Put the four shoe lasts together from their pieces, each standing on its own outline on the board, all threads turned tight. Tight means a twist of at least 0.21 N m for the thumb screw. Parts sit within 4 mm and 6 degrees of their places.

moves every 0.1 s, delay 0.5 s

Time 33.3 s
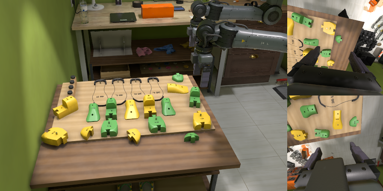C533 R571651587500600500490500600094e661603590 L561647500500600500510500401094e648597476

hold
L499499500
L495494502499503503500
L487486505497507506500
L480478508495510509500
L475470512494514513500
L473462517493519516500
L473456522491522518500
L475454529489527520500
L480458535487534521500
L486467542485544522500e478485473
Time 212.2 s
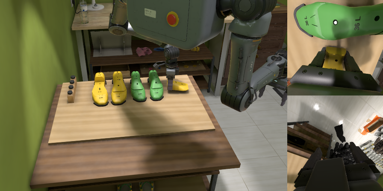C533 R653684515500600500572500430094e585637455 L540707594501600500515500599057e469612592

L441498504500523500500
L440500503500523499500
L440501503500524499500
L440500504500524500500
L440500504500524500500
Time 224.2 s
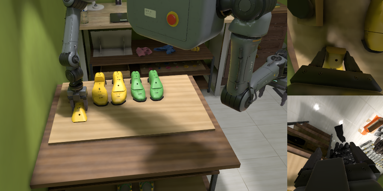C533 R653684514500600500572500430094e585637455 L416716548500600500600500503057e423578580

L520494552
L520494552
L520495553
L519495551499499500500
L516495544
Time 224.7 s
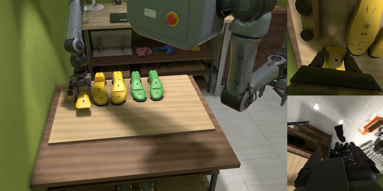C533 R653684515500600500572500430094e585637455 L423704566500600500600500504057e428563592

L513497536
L509504523
L505510512
L502509503
hold
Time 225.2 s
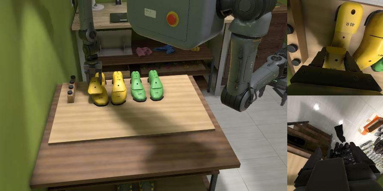C533 R653684515500600500572500430094e585637455 L434701594500600498600500505057e432556597

hold
hold
hold
hold
hold
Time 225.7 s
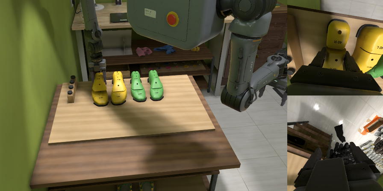C533 R653684515500600500572500430094e585637455 L437704600500600498600500505057e432559597

L499500502500500499500
L498502503
L498505502501500500500
L500507501
L500508500
L500509501
L500506500
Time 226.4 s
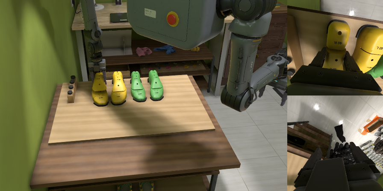C533 R653684515500600500572500430094e585637455 L436705601501600499600499505057e432559597

hold
hold
L500502500500500500510
L500502500500500500508
hold
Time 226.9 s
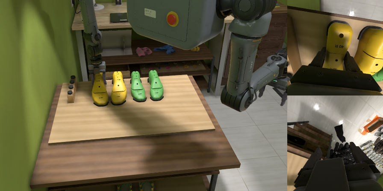C533 R653684515500600500572500430094e585637455 L436708602501600499600499505057e431563595

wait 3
L500493500
L500482500
L497472499
L494467497500498500500
L487474489500494500500
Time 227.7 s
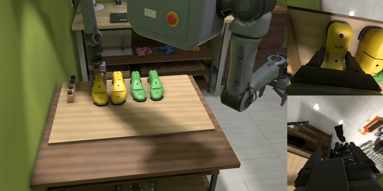C533 R653684515500600500572500430094e585637455 L436709601501600499600499505065e431564595

L476488478500488500500
L466499469500483500500
L458504463500480500500
L455504461500479500500
L455504461500478500500
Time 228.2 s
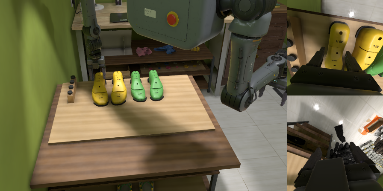C533 R653684515500600500572500430094e585637455 L435698601501600500600499506065e433553599

L460503465500480501500
L467503470500484501500
L477504480500489500500
L488506489500494500500
L495505496
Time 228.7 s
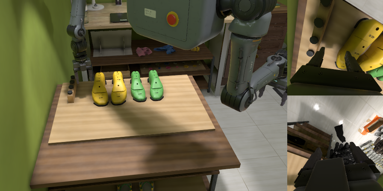C533 R653684515500600500572500430094e585637455 L413696582501600500591500541065e431556596

hold
hold
hold
hold
hold
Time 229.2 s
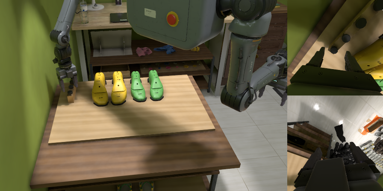C533 R652684515500600500572500430094e585637455 L400698571500600500580500561065e427562592

hold
L501507500500499500479
L501514499
L501515499
L500512500
L500507500
hold
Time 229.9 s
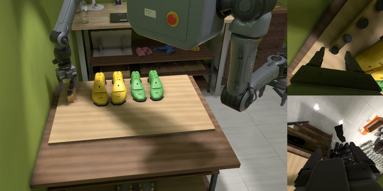C533 R653684515500600500572500430094e585637455 L399700571500600500579500561065e427563591

hold
hold
hold
hold
L500500500500500500460
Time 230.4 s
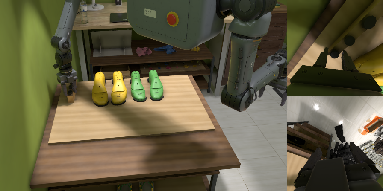C533 R653684515500600500572500430094e585637455 L400705570500600500579500561044e426567589

L500500500500500500460
L500500500500500500460
hold
hold
L500500500500500500462
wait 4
L500488500
L500475500
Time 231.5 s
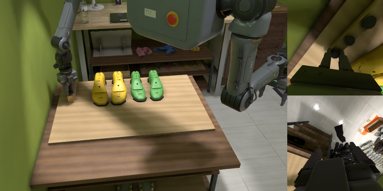C533 R653684515500600500572500430094e585637455 L400705570500600500579500561026e426567589

L500461502
L503455502500498500500
L517463506500489499500
L534478510500480499500
L548490515500473500500
L555497518500468500500
L558500519500466500500
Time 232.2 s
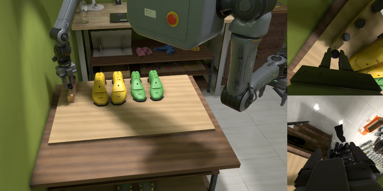C533 R653684515500600500572500430094e585637455 L400690571499600500578501562026e430555595

L559500519500466500500
L559499519500465500500
L558499519500465499500
L558500519499466499500
L559500519499466500500
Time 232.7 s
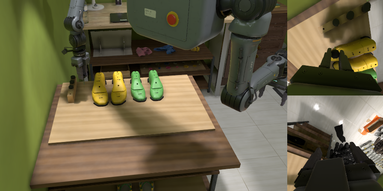C533 R653684515500600500572500430094e585637455 L423684578500600500543500591026e436544601

L559500519500465500500
L558500519500465500500
L558499519500465500500
L558499519500465500500
L558500519499465500500
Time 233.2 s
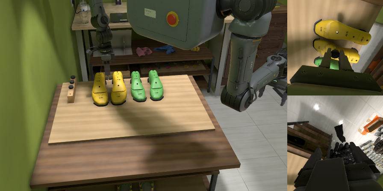C533 R653684515500600500572500430094e585637455 L455683588500600500478500598026e437540601

L558500519499465501500
L557500518500466501500
L554500517500468501500e530557502
L543500514500474501500
L531500510500481500500
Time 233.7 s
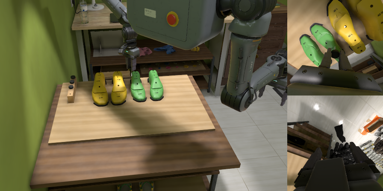C533 R653684515500600500572500430094e585637455 L488683598501600500423500563026e434556599

L517507505500489500500
L506512502
L501509500500499500500
hold
hold
